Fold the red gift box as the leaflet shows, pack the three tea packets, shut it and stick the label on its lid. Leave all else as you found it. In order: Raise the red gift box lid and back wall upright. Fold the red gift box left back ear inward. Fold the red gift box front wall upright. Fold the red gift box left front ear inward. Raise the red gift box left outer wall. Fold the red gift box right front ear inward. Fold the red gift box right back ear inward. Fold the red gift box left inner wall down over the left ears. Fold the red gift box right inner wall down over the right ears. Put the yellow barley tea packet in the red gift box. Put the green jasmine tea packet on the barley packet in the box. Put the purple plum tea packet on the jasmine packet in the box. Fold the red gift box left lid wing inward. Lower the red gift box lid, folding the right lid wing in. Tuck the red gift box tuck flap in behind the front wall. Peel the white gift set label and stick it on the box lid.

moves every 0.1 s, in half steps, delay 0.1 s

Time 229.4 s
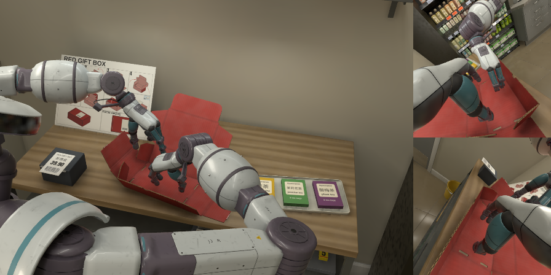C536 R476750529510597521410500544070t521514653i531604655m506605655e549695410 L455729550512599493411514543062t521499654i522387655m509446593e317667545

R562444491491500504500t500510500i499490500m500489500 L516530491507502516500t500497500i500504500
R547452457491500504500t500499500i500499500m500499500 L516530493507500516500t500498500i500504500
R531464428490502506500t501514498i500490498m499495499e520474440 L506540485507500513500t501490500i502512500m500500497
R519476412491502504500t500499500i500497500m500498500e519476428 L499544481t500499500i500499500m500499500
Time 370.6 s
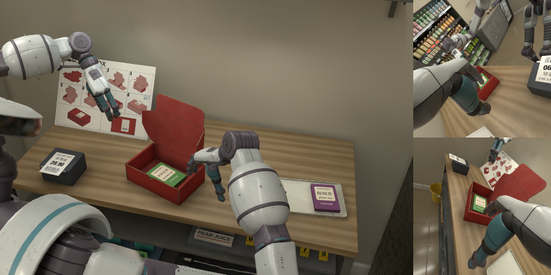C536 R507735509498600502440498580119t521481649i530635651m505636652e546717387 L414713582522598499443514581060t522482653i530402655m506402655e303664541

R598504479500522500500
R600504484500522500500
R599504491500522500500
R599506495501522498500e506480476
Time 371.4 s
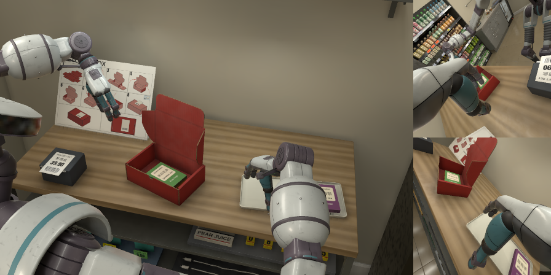C536 R550737505498600503468496595119t521481649i530635651m505636652e549710371 L414713582522598499443514581060t522482653i530402655m506402655e303663541

R599512518501520498500
R598512522501520498500
R595514527501520498500
R593516531499518497500
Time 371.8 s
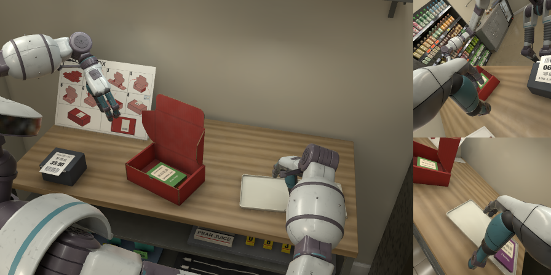C536 R572740509498600504483496598119t521481649i530635651m505636652e549710376 L414713582522598499443514581060t522482653i530402655m506402655e303663541

R591516534499518497500
R592518537499518497500
R591520539502518496500
R588520539502518496500e497490563
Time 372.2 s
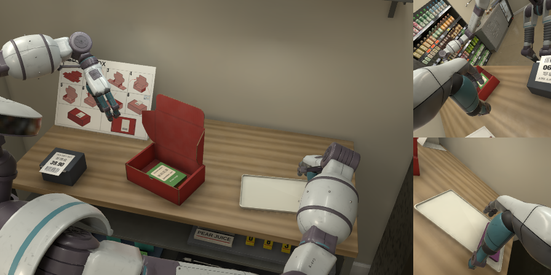C536 R592744516498600503496497600119t521481649i530635651m505636652e548711388 L414713582522598499443514581060t522482653i530402655m506402655e303663541

R580518537500516496500
R565512531500514496500
R533506518
hold
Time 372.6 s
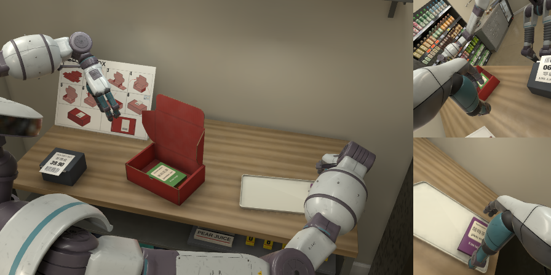C536 R608747523499600503507497600119t521481649i530635651m505636652e547708402 L414713582522598499443514581060t522482653i530402655m506402655e303664541

hold
hold
hold
R500528504497500501500t500501500m500499500
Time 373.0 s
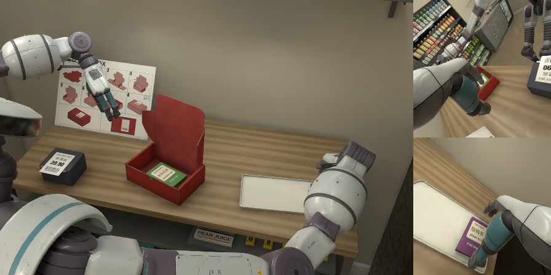C536 R608747523500600504507496600119t521481649i530635651m505636652e547708403 L414713582522598499443514581060t522482653i530402655m506402655e303664541

R501550507t500502500
R500546504497500501500t500506502i500498501m500498501
R501528503t501500500i499500500m500501500
R500520500t500503501i500498501m500499500
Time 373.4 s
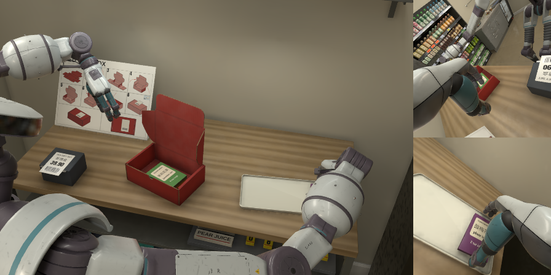C536 R608755524499600502507498600119t521485650i530634651m506634652e546710405 L414713582522598499443514581060t522482653i530402655m506402655e303664541

R498522499t500508502i500495502m500496501
R501518498t500512503i500492502m500495501
R500512500t500495499i500501500m500501500
Ri500504499
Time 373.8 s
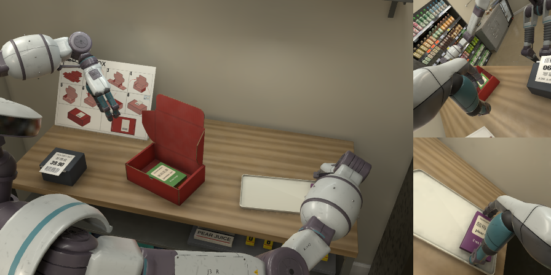C536 R608758524499600502507499600119t522488651i530629652m506631653e545712405 L413713582522598499443514581060t522482653i530402655m506402655e303664541

Rt500493498i500504499
Rt500496499
Rt500503502i500497502m500497502
Rt500507503i500493503m500494502
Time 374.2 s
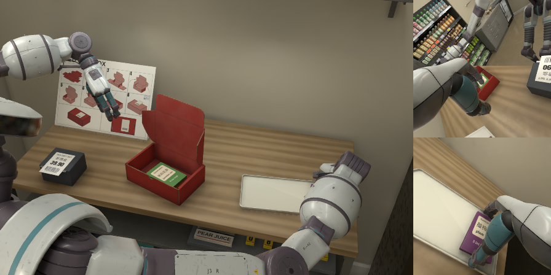C536 R608759524500600501507499600119t521483650i530634651m506633652e545712406 L413713582522598499443514581060t522482653i530402655m506402655e303664541

Rt500510503i500490503m500491502
Rt500512502i500489502m500490501
Rt500503501i500502499m500499500
Rt500509502i500501500
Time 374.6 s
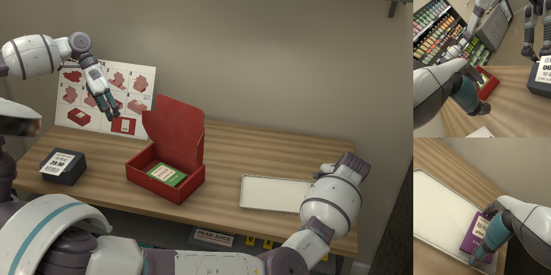C536 R608759524500600501507499600119t522485651i530626654m506626655e545712406 L413713582522598499443514581060t522482653i530402655m506402655e303664541

Rt500515504i500497501m500498500
Rt500517505i500492503m500495501
Rt500520505i500488504m500490501
hold
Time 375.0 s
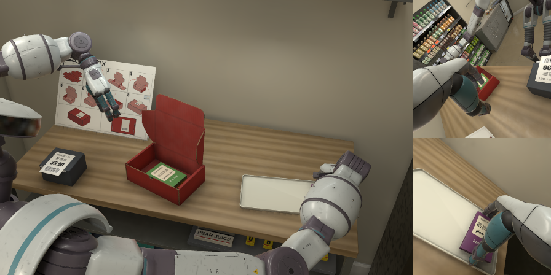C536 R608759523500600501507499600119t522487652i530628654m506627654e545712406 L413713582522598499443514581060t522482653i530402655m506402655e303664541

Rm500491500
hold
Ri499490502
hold
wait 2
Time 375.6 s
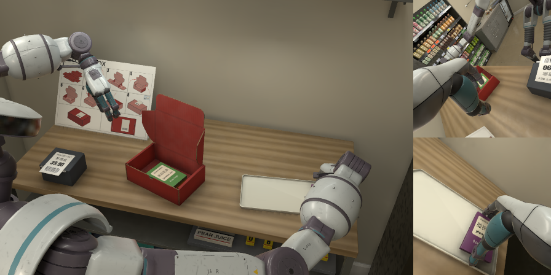C536 R608759524499600501507499600119t522487652i530626655m506626654e545712406 L413713582522598499443514581060t522482653i530402655m506402655e303664541

R500484500
R494458499
R475434491
R453424481501498498500e517484448
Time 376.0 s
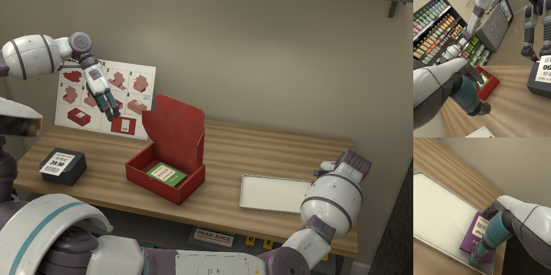C536 R608755524500600501507499600118t522487652i530626654m505626654e546711405 L414713582522598499443514581060t522482653i530402655m506402655e303664541

R433432472500492500500e514488437
R420448467502488501500e511494435
R412470465501482503500e506502435
R410482464501478503500
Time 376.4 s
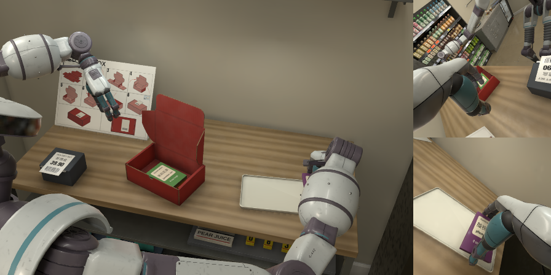C536 R594741518501600502503498600118t522487652i530626654m505626654e549709392 L413713582522598499443514581060t522482653i530402655m506402655e303663541

R406494464501476503500
R405498466501476503500t499519504i500491503
R402502466500476504500
R403502469500478504500
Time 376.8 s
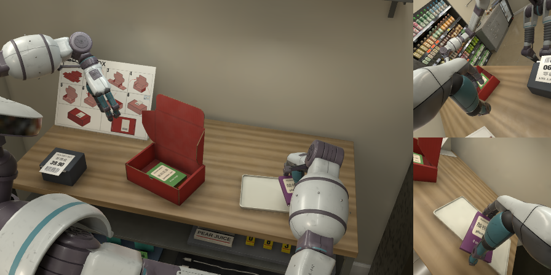C536 R574738511501600504486496599118t522488652i530627654m505626654e549710379 L414713582522598499443514581060t522482653i530402655m506402655e303664541

R403502474498478504500
R400500479498478504500
R400498483499480502500e500498484
R399496488499480502500e499500493
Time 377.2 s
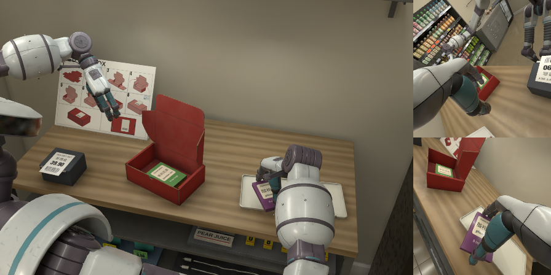C536 R553738505500600504470496595118t521488652i530627654m505627654e549710371 L414713582522598499443514581060t522482653i530402655m506402655e303664541

R398494494498478504500e499506506
R397494500496478503500
R400492507497478501500
R401490514499478502500
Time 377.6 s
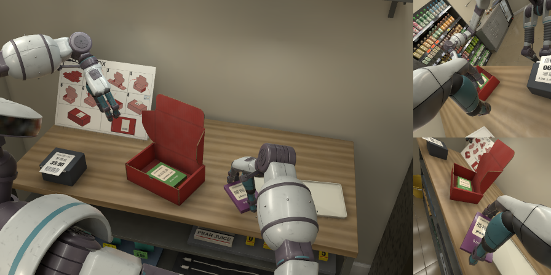C536 R531737503499600502456497590118t521488652i530627654m505627654e549711372 L414713582522598499443514581060t522482653i530402655m506402655e303664541

R402494521499478502500
R404492529499478502500
R406492537500476500500
R408494543500476500500
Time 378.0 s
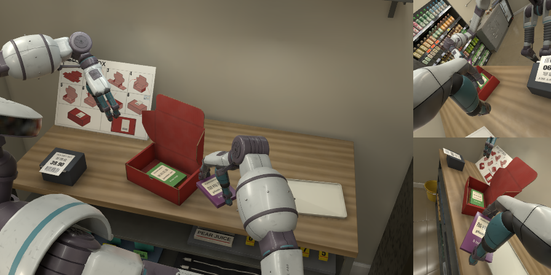C536 R510735508499600502442498581118t521488652i530627654m505627654e547716382 L414713582522598499443514581060t522482653i530402655m506402655e303664541

R413496550499478502500
R416498556499478502500
R422500562500480500500e471510594
R426500567502484501500
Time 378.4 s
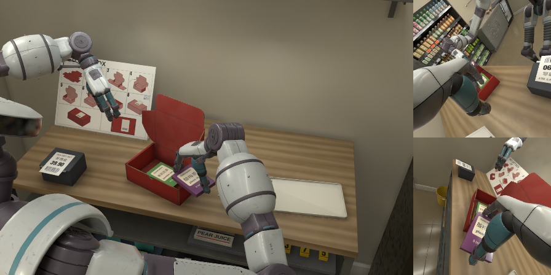C536 R491735518498600501429498570118t521488652i530627654m505627654e542721402 L414713582522598499443514581060t522482653i530402655m506402655e303664541

R429504570502488501500
R430510573500492500500
R435510576500494500500
R441510573
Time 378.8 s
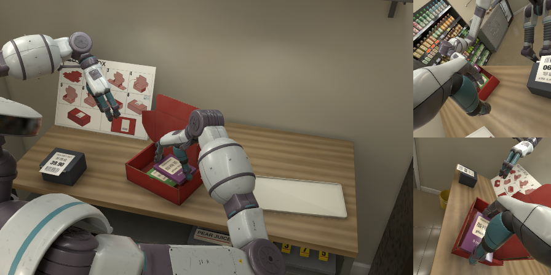C536 R475736534498600501422498563118t521488652i530627654m505627654e534723422 L414713582522598499443514581060t522482653i530402655m506402655e303663541

R462506548
R484502521503500499500
hold
hold
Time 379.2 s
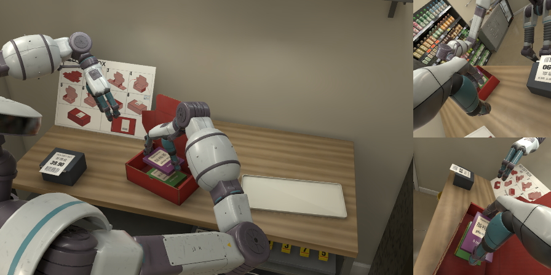C536 R466737545498600500421499561118t521488652i530627654m505627654e527723434 L413713582522598499443514581060t522482653i530402655m506402655e303663541

hold
hold
R509528512504500497500
R519556520507500495500
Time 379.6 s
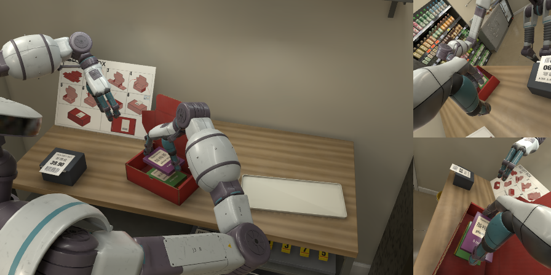C536 R466737545498600501421498561118t521488652i530627654m505627654e527724433 L414713582522598499443514581060t522482653i530402655m506402655e303663541

R514564512506500497500t499518504i500491502m501490501
R504552502504500497500
R501534498
R499520497
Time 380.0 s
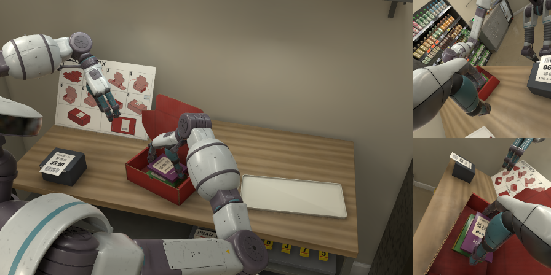C536 R469749547501600505421498561118t521487652i530627654m506626654e526728431 L414713582522598499443514581060t522482653i530402655m506402655e303663541

R500508500
Rt501514504i500494502m500493501
Rt501505501i500498500m500498500
Rt501500500i500499500m500500499
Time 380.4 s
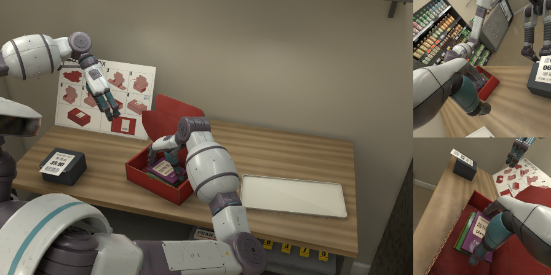C536 R469751547502600505421498561119t520487652i530627654m506627655e526729430 L413713582522598499443514581060t522482653i530402655m506402655e303663541

Rt500500501i500501500m500501500
Rt500500501
R500502500i500501500m500501500
Rt500498499i500502499m500502500
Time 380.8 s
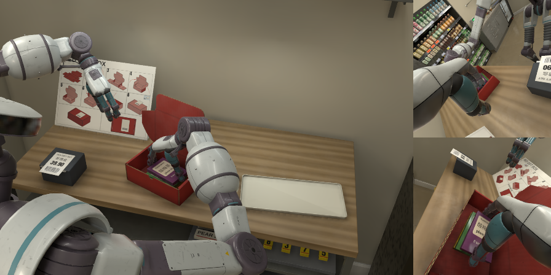C536 R469752547502600505421498561119t520485651i530629654m506629654e526729430 L414713582522598499443514581060t522482653i530402655m506402655e303663541

Rt500493496i500508496m500508497
Rt501490493i500513493m500510495
Rt501492495i500515492
Rt498499499i500511494m500503498
